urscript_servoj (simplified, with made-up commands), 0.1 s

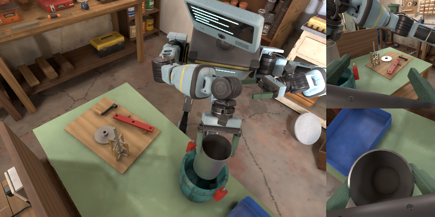R joints 137 6 -79 58 -107 87 45, 689 -31 1156, 56 5 -83, 10 -100 1, 100. L joints 143 72 -93 138 -46 14 -40, 396 92 1192, 29 -95 -9, -93 -26 -27, 110. Torso joints 378. Base. Camera 1028 -171 1714, -65 -8 -75, -18 98 5
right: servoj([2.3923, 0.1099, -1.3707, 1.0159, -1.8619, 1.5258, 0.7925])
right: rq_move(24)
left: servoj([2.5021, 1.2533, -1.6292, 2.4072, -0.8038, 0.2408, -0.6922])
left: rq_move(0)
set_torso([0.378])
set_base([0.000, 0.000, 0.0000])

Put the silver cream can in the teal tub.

right: servoj([2.3630, 0.1366, -1.3811, 1.0747, -1.8769, 1.5103, 0.8253])
right: rq_move(47)
left: servoj([2.5035, 1.2517, -1.6311, 2.4070, -0.8057, 0.2398, -0.6902])
